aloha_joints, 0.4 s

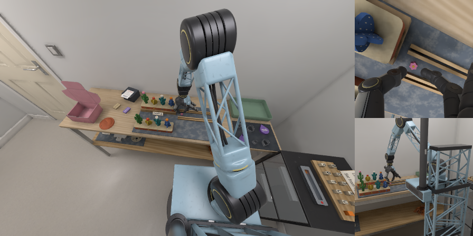R joints -30 38 -12 110 14 33 80, 650 212 882, 1 0 -100, 31 -95 0, 30, tips 0 -28 176, 30 122 159, 0 26 178, -30 123 158. Torso joints 508. Camera 14 209 1650, 59 4 -81, 7 -100 0
[-0.517, 0.655, -0.218, 1.920, 0.241, 0.575, 1.392, 0.20, 0.000, -0.028, 0.176, 0.030, 0.122, 0.159, 0.000, 0.026, 0.178, -0.030, 0.123, 0.158, 0.508]

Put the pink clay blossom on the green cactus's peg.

[-0.517, 0.673, -0.222, 1.906, 0.253, 0.592, 1.416, 0.22, 0.000, -0.030, 0.175, 0.030, 0.126, 0.155, 0.000, 0.028, 0.177, -0.030, 0.125, 0.157, 0.508]
